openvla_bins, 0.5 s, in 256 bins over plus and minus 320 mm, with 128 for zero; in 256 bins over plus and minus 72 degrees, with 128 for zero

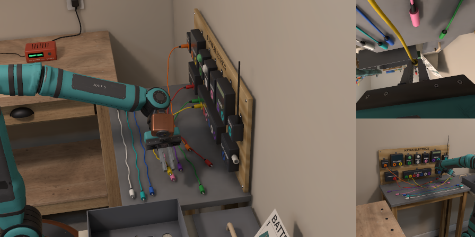R -30 151 1670, 21 90 -38, 97 -14 18, 13. Camera 1088, -3 -85 -52

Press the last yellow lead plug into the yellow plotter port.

130 75 162 127 91 105 0
